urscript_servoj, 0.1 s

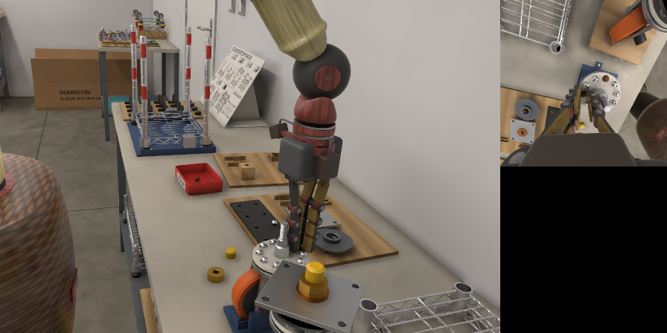R joints 6 17 34 93 0 36 56, 571 -59 151, -1 0 -100, -89 -46 0, 12. Torso joints 247. Base. Camera 338 -684 542, 20 90 -38, 98 -19 7
servoj([0.1119, 0.2966, 0.5924, 1.6240, 0.0067, 0.6307, 0.9761])
rq_move(233)
set_torso([0.247])
set_base([0.000, 0.000, 0.0000])

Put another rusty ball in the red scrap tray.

servoj([0.1107, 0.2982, 0.5937, 1.6238, 0.0042, 0.6277, 0.9777])
rq_move(237)
